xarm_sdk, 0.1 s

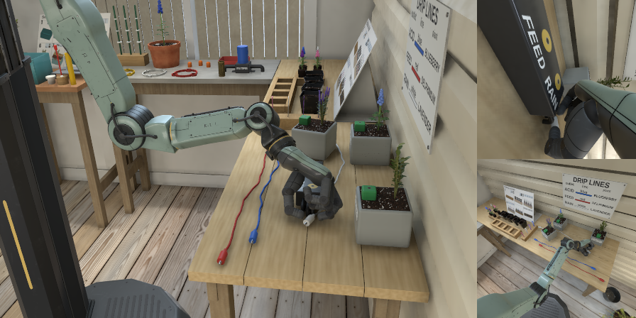R 603 -323 821, -20 -64 -74, 95 -31 2, 14, tips 22 33 129, 23 80 130, 8 52 90, -14 48 80. Base. Camera 384 -1158 1385, 7 90 -43, 99 -10 -5
arm.set_servo_cartesian([602.7, -322.7, 820.6, 178.7, 41.9, 70.9])
arm.set_gripper_position(107)
arm.move_thumb(21.9, 32.8, 129.0)
arm.move_index(23.0, 80.2, 130.4)
arm.move_middle(8.0, 52.5, 89.7)
arm.move_ring(-13.6, 48.4, 80.0)
base.move(0.0, 0.0, 0.0)

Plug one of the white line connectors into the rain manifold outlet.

arm.set_servo_cartesian([601.8, -322.0, 813.5, 178.7, 41.9, 69.9])
arm.set_gripper_position(108)
arm.move_thumb(21.9, 32.7, 129.0)
arm.move_index(22.8, 80.3, 130.4)
arm.move_middle(8.0, 52.5, 90.4)
arm.move_ring(-13.7, 48.4, 80.1)
